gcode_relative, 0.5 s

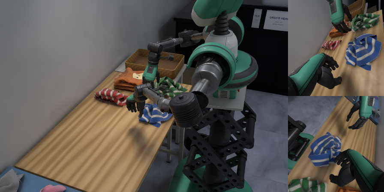R 359 -34 136, -7 -41 -91, 18 89 -41, 40, tips 15 19 124, 21 74 125, 4 74 125, -12 75 122, -28 77 109. L 364 213 121, 1 -1 -100, -68 73 -1, 30, tips 15 -24 124, 21 -70 126, 4 -69 126, -13 -70 122, -28 -72 109. Base. Camera -93 1294 978, 31 -78 -55, -94 -35 -3

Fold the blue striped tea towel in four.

T1 G91 G1 X-27.4 Y41.6 Z-48.0 A-5.1 B1.4 C8.1 S40.2
T2 G91 G1 X-34.1 Y24.3 Z-23.5 A0.2 B0.3 C1.4 S30.2
